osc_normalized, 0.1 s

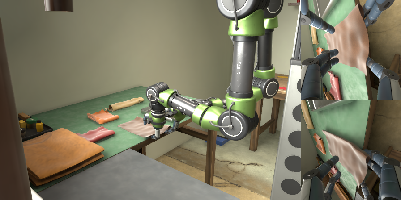R 454 -5 36, 70 0 -71, -71 6 -70, 59, tips 0 -38 146, 12 37 147, -12 37 146. L 475 74 37, 54 -46 -71, -59 39 -71, 59, tips 0 38 146, 12 -38 147, -12 -37 147. Base. Camera -74 1053 534, 46 -83 -30, -87 -48 -1

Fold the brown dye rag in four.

[0.000, 0.000, -0.006, 0.000, 0.000, 0.000, 0.22, 0.000, 0.000, 0.000, 0.000, 0.000, 0.000, 0.000, 0.000, 0.000, -0.006, 0.004, -0.001, 0.000, 0.000, 0.000, 0.22, 0.000, 0.000, 0.000, 0.000, 0.000, 0.000, 0.000, 0.000, 0.000, 0.000, 0.000, 0.000]
